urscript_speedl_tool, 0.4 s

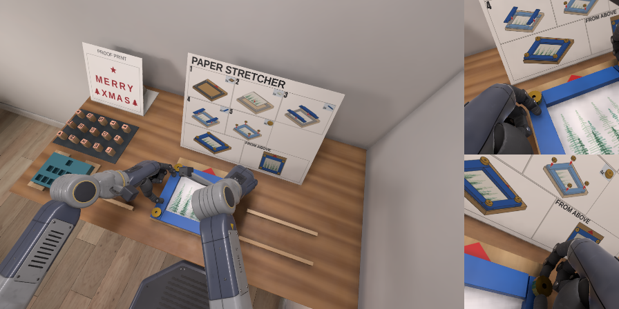R 32 635 224, 0 100 0, 56 0 83, 9, tips 15 31 107, 20 65 109, 7 45 70, -10 41 62, -22 41 56. L -167 623 219, 40 90 -14, -31 -1 -95, 46, tips 15 -6 123, 15 -89 124, 7 -43 74, -10 -40 66, -21 -39 59. Base. Camera 1470, 3 88 47, 100 -4 0

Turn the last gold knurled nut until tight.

speedl(in_tool([0.000, 0.000, 0.000, 0.00, 0.00, 0.00]), a=5) # right
rq_move(213) # right
set_thumb([-0.002, -0.024, 0.004]) # right
set_index([-0.004, 0.029, 0.004]) # right
set_middle([0.000, 0.000, 0.000]) # right
set_ring([0.000, 0.000, 0.000]) # right
set_little([0.000, 0.000, 0.000]) # right
speedl(in_tool([0.000, 0.000, 0.000, 0.00, 0.00, 0.00]), a=5) # left
rq_move(120) # left
set_thumb([0.000, 0.000, 0.000]) # left
set_index([-0.003, 0.001, 0.000]) # left
set_middle([0.000, 0.000, 0.000]) # left
set_ring([0.000, 0.000, 0.000]) # left
set_little([0.000, 0.000, 0.000]) # left
set_base([0.000, 0.000, 0.000])
